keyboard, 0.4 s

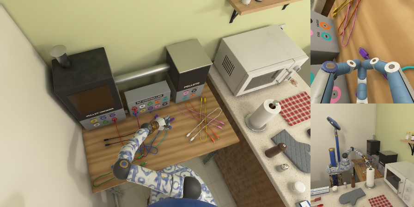R 73 1283 583, 58 64 50, -48 77 -42, 1, tips 0 -11 143, 7 4 141, -6 3 141. Base. Camera 1335, -1 87 49, 100 1 0

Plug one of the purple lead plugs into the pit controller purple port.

> d15 f25 w14 e1 z18 thumb 0 -7 4 index 10 6 7 middle -11 7 7
